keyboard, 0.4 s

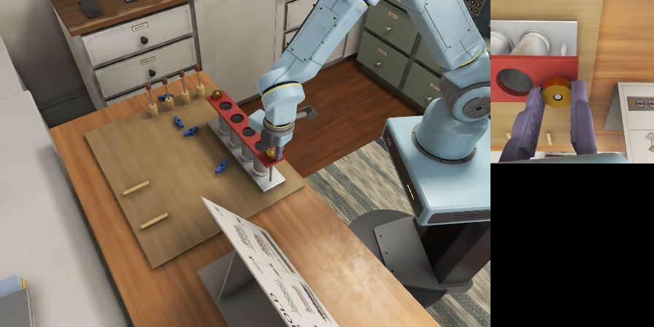R 64 703 624, 0 100 0, 71 0 -70, 27. Camera 1703, -1 76 65, 100 2 0

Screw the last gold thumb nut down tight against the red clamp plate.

> a11 s3 e51 x9
